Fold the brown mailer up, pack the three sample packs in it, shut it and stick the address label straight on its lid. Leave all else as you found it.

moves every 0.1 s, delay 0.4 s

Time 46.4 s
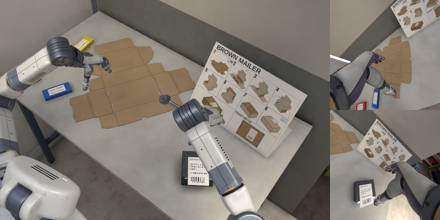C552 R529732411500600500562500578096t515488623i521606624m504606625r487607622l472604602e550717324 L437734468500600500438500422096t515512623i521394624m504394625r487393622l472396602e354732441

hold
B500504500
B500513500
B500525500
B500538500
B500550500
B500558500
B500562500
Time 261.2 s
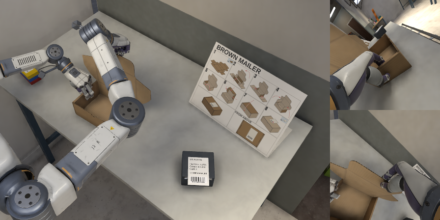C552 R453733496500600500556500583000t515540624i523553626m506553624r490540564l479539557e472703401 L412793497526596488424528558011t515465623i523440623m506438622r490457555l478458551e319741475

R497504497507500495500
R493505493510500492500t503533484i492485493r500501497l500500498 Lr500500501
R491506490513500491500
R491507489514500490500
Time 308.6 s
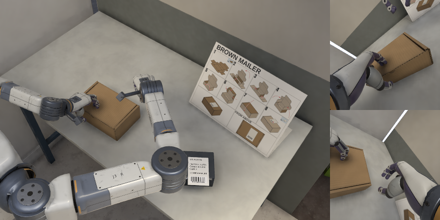C552 R475759472495598520474479594034t515522625i524572626m506571625r490540566l478539559e502707360 L422784468513597519445523420060t515490624i524416625m506414625r490460566l479461560e326746474

R501501501 Li499500500m500510500
Lm500511500
hold
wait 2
Rt499495501i499507502m500494497 Lm500511499
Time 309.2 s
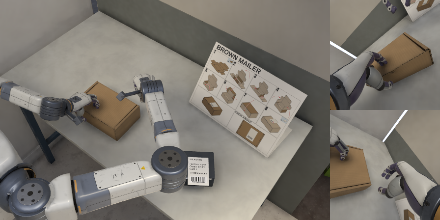C552 R475760472495598520474480594034t515522625i524572626m506571625r490540566l478539559e502707361 L422784468513597519445523420059t515490624i524417625m506415625r490460566l479461560e326746474

Rt499483502i496519502m499480483
Rt499473500i494527500m499475466 Lm500512499
Rt500472497i493524497m500481459
Rt501481497i495516496m501491471
Rm501498484
Ri499503499m501500492 L499506498m500512499
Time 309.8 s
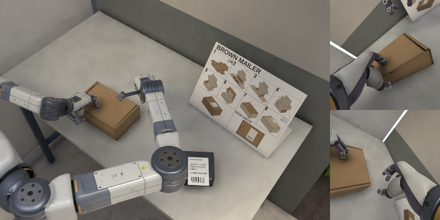C552 R475760472495598520474480594049t514507626i520590628m505552608r490540566l478539559e502707361 L422784468513597519445523420059t515490624i523417625m506415625r490460566l479461560e326746474

hold
R502501498501500501500t500507501i500492501m500500498 L499502498t500495500i500505500m500510499
R507502489503501501500t500516501i500488501 L499492498m500507500
R513503477506502501500i500487501e509501468 L500480500498502502500i500505500
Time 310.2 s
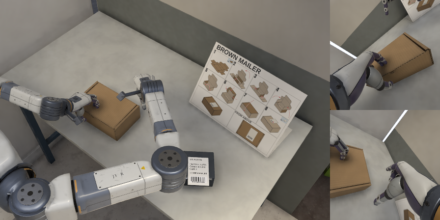C552 R475760472495598520474480594071t515488623i515605624m506544576r490540566l478539559e502707361 L422784468513597519445523420059t515490624i523417625m506415626r490460566l479461560e326746474

R520504465509504501500t499512500i499487500 L502471507499507502500t500496500i500505500m500505500
R524505457511504501500t499513500i499487500 L503473513499514503500t500496500i500505500m500505500
R525506455511504501500t500514500i500488500 L504483519498522504500t500496500i500505500m500505500
R525506456511504501500t500513500i500488500 L505490524498527504500t500496500i500505500m500505500e476467512
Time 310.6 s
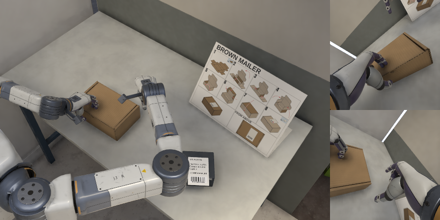C552 R478760468494597524475475594052t516502624i515593625m506544574r490540566l478539559e504707354 L422781468512598517444521420049t515486624i523422625m506423625r490460566l479461560e326744475

R525507457511504502500t500510500i500488500 L505494527498528504500t500496500i500505500m500505500
R524507458511504502500t500508500i500493500 L505494527498527504500t500496500i500505500m500505500
R521506463510503501500t500501500i500495500 L505495522498524504500t500495500i500505500m500505500
R518505468508503501500t500503500i500497500 L504496519499521503500t500495500i500505500m500505500
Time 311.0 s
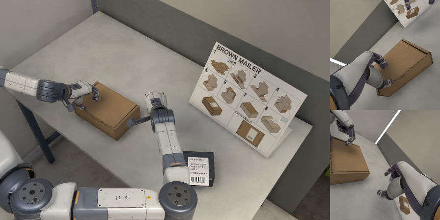C552 R488762450495592539481460590029t515517624i515578625m506544574r490540566l478539559e506710331 L423773474510599512423516438038t515482624i523428625m506429625r490460566l479461560e320733479

R516504472507502501500t501503499i501495499 L504497517499519502500t500495500i500505500m500505500
R516504473507502501500t500501500i500499500 L503497518499518502500t500495500i500505500m500505500
R516505473507502501500t501507499i501492499m500500499r500500499l501501499 L504497517499518503500t500495500i500505500m500505500
R516505472507503500500t500499500i500501500m500500501r500501500l501501500 L504496516499518503500t500495500i500505500m500505500
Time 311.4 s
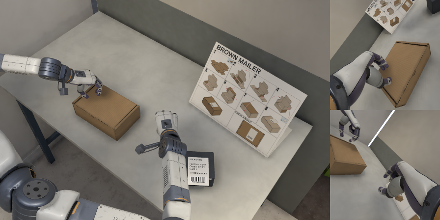C552 R496764437495586551486449585020t515522625i515571625m506543574r490540566l478539559e504714315 L425771482508599507407510465028t515477624i523433625m506434625r490460566l479461560e316725482

R517505471508503500500t500506499i500495499m500500499r500500499e480517473 L504496517499518503500t500495500i500505500m500505500
R518505470508503501500t499498501i499503501m500500501r500500501l500500501 L504496518499519504500t500495500i500505500m500505500
R519505468509503501500 L505496518499520504500t500495500i500506500m500505500
R521506464510503501500 L504497516499519503500t500495500i500506500m500505500
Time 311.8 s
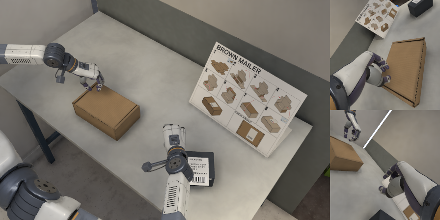C552 R503765426496580559490440580013t515527624i516565625m506543574r490540565l479539559e497724301 L426770490506600504401506490016t515471625i523439626m506440625r490460566l479461560e317720483

R524506459511504501500t500499500i500501500e463535478 L503497513499516502500t500495500i500505500
R526506456511504501500e458543484 L502498507499509501500t500495500
R526507454511505501500e456546493 Lt500494500
R526507455512504501500e459544502 Lt500498499m500501499
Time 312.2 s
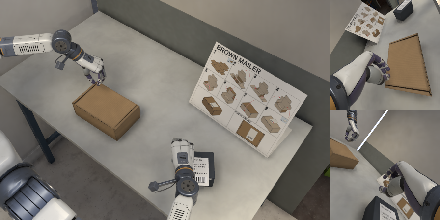C552 R511767413498572569494431572015t515526625i515567626m506543574r490540566l479539560e488731290 L428768497502600501402501517004t515465625i524446626m506447626r490460566l479461560e323718485

R524508458511504502500e465539510 Lt501491497i499504498m500504498r500500499l500500499
R520508466509503502500e475530514 Lt501484494i498508497m499508496r500500497l500500498
R514506476506502501500e484521513 Lt502480492i497510496m499510495l501500497
R507503488503501500500 Lt501490496i499505498m499505498r500500497l501499497
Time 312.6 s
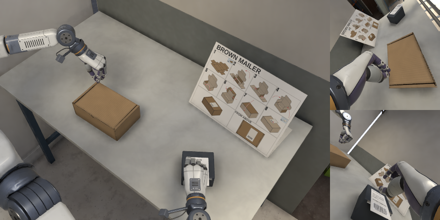C552 R523769393503558581499419558015t515525625i515568626m506543575r490540566l479539560e468751283 L429767499501600500404501528000t515460625i524449626m506449625r490460566l479461560e328719485

Lt500499499i500502499m500501500r500500497
Li500501499m499500500r500500497l500500498
Lr500500497l500500498
Lm500500499r499499498l500499498
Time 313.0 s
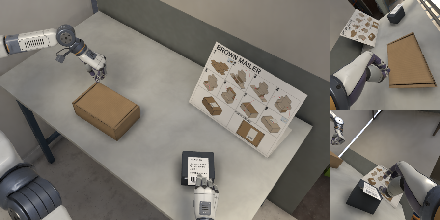C552 R529771382505550586502414550015t515525625i515568626m506543575r490540566l479539560e461759287 L429767499500600500404500528000t515457624i523450626m506451625r490460563l479461557e328719485

Li499502499m501501499l500499499
R500505500 Lr500499500
R500514500501500500500e494513514 Ll500500501
R500526500502500500500e492519521 Lr500500501
R500534501503500500500e494517522
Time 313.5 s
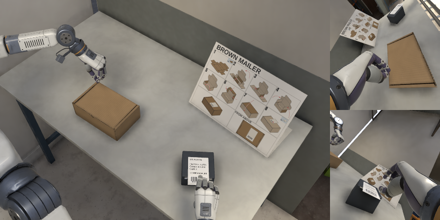C552 R529771382505550586502413550015t515525625i515568626m506543575r490540566l479539560e460760288 L429767499500600500404500528000t515458624i524450625m505450625r490460560l479460554e328719485

R500533505
R500524509501499500500
R500513514
R501505517500500500500
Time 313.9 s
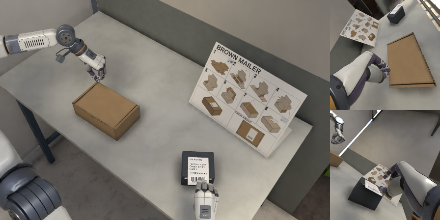C552 R529778382505548587502413548015t515525625i515568626m506543575r490540566l479539560e458766294 L429767499500600500404500528000t515458624i524450625m506450625r490459560l479460555e328719485

R501501516
R501500513
R501500508
hold
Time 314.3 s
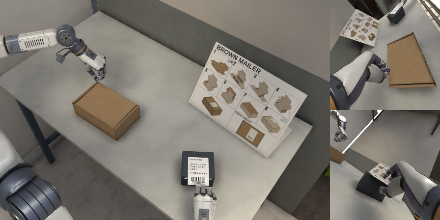C552 R529786385504547588502412547015t515525625i515568626m506543575r490540566l479539560e458768300 L429767499500600500404500528000t515458624i524450625m506450625r490459560l478460555e328719485

hold
hold
hold
hold
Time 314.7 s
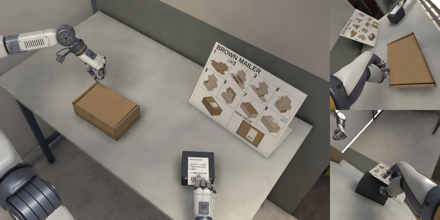C552 R529787391504547588502412547015t515525625i515568626m506543575r490540566l479539560e459769303 L429767499500600500404500528000t515458624i524450625m506450625r490459560l478460555e328719485

R499499499
hold
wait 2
Rt500506500i500494500 Lm499501500
hold
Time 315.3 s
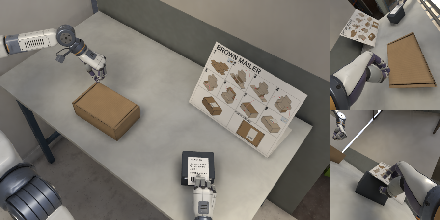C552 R529787391504547588502412547015t515525625i515568626m506543575r490540566l479539560e459769303 L429767499500600500404500528000t515458624i524450625m506450625r490459560l478460555e328719485

Ri500494500
Rt500505500i500494500 Lm500502499
Rt500505500i500494500
Rt500505500i501494500
Rt500505500i501493500
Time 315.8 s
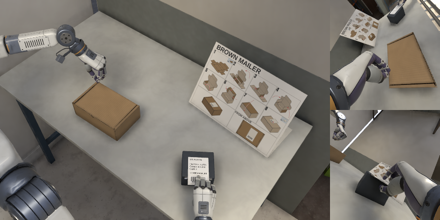C552 R529787391504547588502412547008t515530625i516563626m506543575r490540566l479539560e459769303 L429767499500600500404500528000t515458624i524450625m506450625r490459560l478460555e328719485

Rt500505500i501494500
Rt500505500i500499499
Rt500506500
Rt500504499i501492498m500500499r500500499
